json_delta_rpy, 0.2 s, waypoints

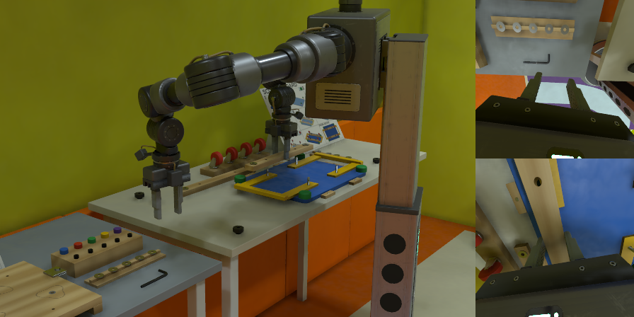R 334 -360 76, 0 0 -100, -93 36 0, 37. L 410 460 142, 0 0 -100, -53 -85 0, 49. Base. Camera -247 1898 727, 30 -91 -28, -95 -31 0

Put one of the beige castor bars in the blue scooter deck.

{"right": {"position": {"x": -4.5, "y": 5.9, "z": 0.5}, "grip": 0.25}, "left": {"position": {"x": 0.0, "y": 0.1, "z": 0.0}}}
